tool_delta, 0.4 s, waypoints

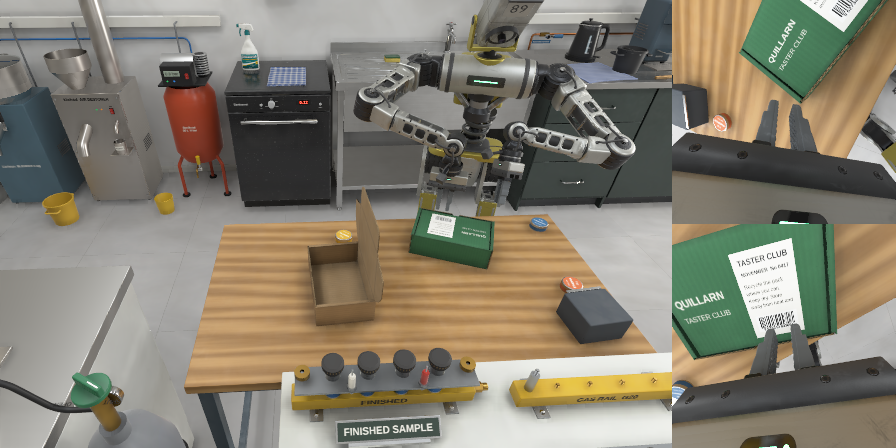R 348 763 1101, -3 100 -8, -95 0 31, 19. L 513 723 1077, -14 90 -40, -6 40 92, 16. Base. Camera 883, 0 61 80, 100 -1 0

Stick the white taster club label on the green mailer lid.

R500561427502533495580 L501501499500500500580 B500500500
